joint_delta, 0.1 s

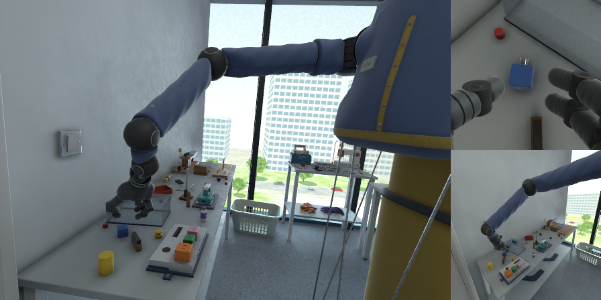R joints 85 8 -129 70 -72 -23 -44, 909 -179 105, 32 -50 -80, -90 -43 -9, 43, tips 0 -34 177, 15 32 178, -15 32 178. Torso joints 937. Base. Camera 700 582 464, -16 -98 -15, -99 15 7

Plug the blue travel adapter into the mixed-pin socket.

R480448474406467545406501i500501501m500500500 B500500500
